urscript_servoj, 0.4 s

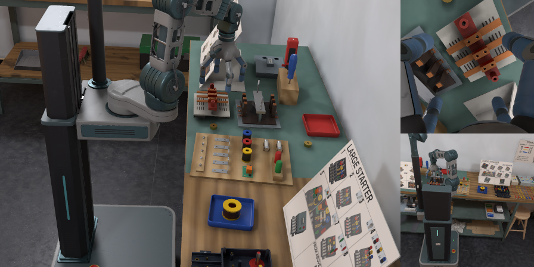R joints 41 -85 0 117 -1 64 -58, 404 105 145, -1 0 -100, -22 98 0, 130, tips 0 -74 157, 76 0 158, 0 75 157, -75 0 157. Torso joints 579. Base. Camera 216 -1570 1017, 6 83 -55, 100 -3 6
servoj([0.7126, -1.4779, 0.0002, 2.0337, -0.0164, 1.1175, -1.0102])
rq_move(48)
set_thumb([0.000, -0.074, 0.157])
set_index([0.076, 0.000, 0.158])
set_middle([0.000, 0.075, 0.157])
set_ring([-0.075, 0.000, 0.157])
set_torso([0.579])
set_base([0.000, 0.000, 0.0000])

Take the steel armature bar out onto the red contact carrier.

servoj([0.6886, -1.3257, 0.1214, 1.8700, -0.0132, 1.1572, -1.3604])
rq_move(106)
set_thumb([0.000, -0.054, 0.157])
set_index([0.059, 0.000, 0.158])
set_middle([0.000, 0.056, 0.157])
set_ring([-0.055, 0.000, 0.157])
